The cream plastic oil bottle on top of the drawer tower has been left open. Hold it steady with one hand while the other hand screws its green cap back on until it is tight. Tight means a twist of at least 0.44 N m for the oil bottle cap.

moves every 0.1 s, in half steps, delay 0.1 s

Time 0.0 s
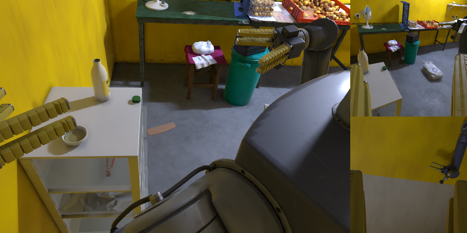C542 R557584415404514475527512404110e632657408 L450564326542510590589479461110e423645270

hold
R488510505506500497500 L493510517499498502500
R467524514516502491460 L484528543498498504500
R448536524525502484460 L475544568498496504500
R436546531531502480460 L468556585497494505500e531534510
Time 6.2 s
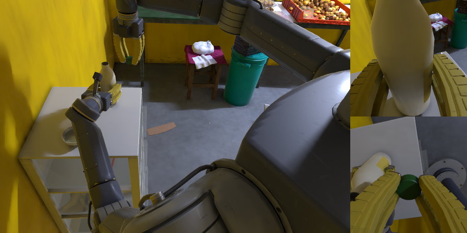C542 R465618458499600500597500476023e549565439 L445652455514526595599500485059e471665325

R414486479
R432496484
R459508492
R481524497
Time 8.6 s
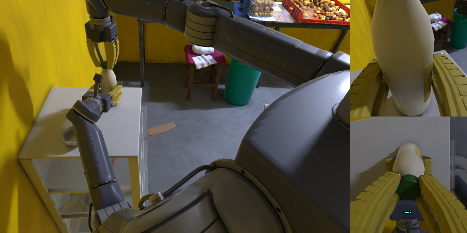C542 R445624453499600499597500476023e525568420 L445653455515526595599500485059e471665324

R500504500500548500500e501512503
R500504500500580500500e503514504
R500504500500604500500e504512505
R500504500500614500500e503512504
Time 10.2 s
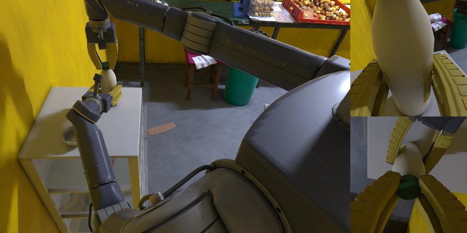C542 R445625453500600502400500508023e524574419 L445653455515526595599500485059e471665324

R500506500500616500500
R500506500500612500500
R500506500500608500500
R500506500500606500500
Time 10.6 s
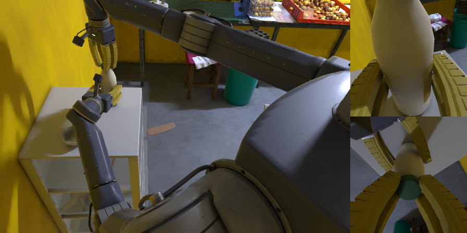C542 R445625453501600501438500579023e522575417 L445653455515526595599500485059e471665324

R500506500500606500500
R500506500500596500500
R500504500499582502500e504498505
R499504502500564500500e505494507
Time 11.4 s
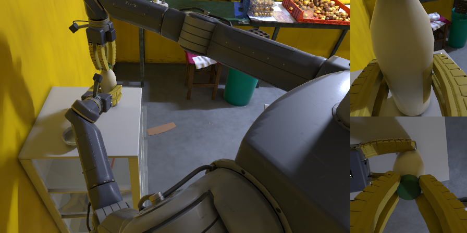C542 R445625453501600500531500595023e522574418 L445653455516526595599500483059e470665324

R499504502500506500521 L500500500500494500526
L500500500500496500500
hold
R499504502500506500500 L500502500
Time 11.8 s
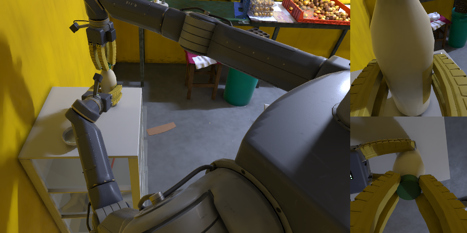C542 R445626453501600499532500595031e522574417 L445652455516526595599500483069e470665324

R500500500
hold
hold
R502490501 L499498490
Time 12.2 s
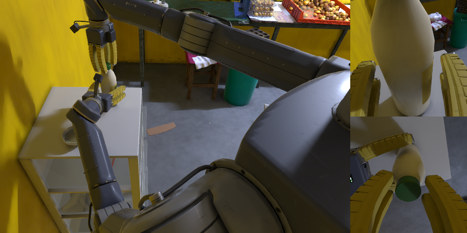C542 R445626453501600499534500594043e522574417 L445653455515526595599500485085e471665324

R500476500 L497494476
R500460500504500505500e523476526 L495488463
R502452496509500512500e554482556 L494484456497500501500
R513452498513500518500e577496576 L494482452493502501500
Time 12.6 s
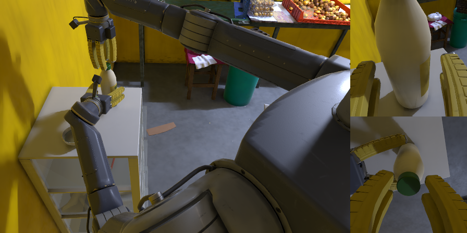C542 R445620453499600502534499594043e527571423 L444651449514527595599500485085e469667319

R516452491515500524500 L493478451487502502500
R519454485515500526500 L491476450486500501500
R524458485515500526500 L493472453486500501500
R526464485513500523500 L495474459486502501500e461488484
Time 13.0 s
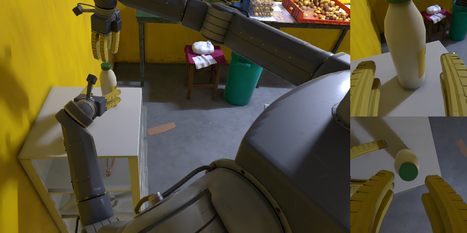C542 R448610451482597514535493593043e544573436 L443646438514535593599500485085e462666312

R521472486509500516500 L495478468487502502500
R515482490507500513500 L496486478490502501500
R507492495 L498492487
R503498499 L499498497
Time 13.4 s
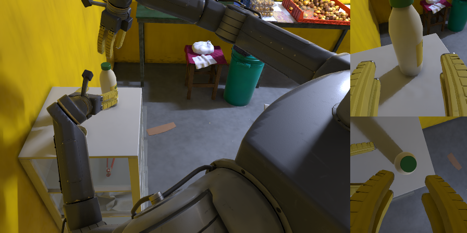C542 R452604448470593521536491593043e552576441 L442642432514542589599500484085e456664310

hold
hold
hold
hold
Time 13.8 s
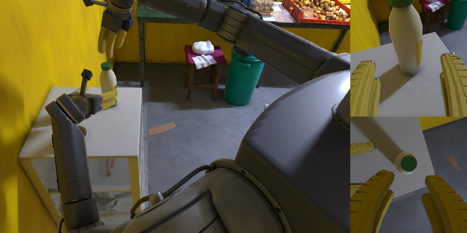C542 R452604448470593521536491593043e552576441 L442642432514543589599500484085e456664310

hold
hold
hold
hold
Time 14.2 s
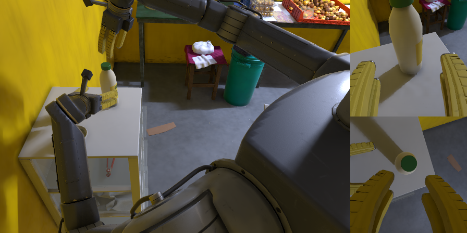C542 R452604448470593521536491593043e552576441 L442642432514542589599500484085e456664310

hold
hold
hold
hold
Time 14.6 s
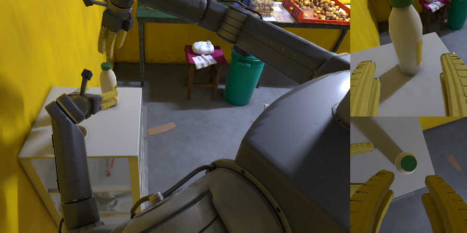C542 R452604448470593521536491593043e552576441 L442642432514542589599500484085e456664310

done
